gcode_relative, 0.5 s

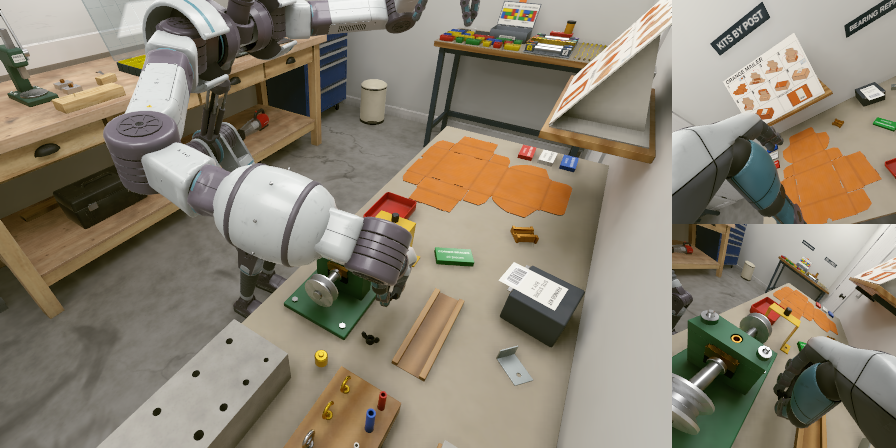R 762 -498 62, 0 1 -100, 15 99 1, 6, tips 20 43 153, 34 68 155, 9 72 154. L 660 164 462, 0 0 -100, -100 0 0, 119, tips 22 14 152, 30 -130 154, 6 -130 154. Base. Camera 875 -1007 656, -32 71 -63, 91 42 0

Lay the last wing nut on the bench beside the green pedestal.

T1 G91 G1 X4.4 Y-1.2 Z-31.6 A-0.2 B0.0 C-0.4 S0.0
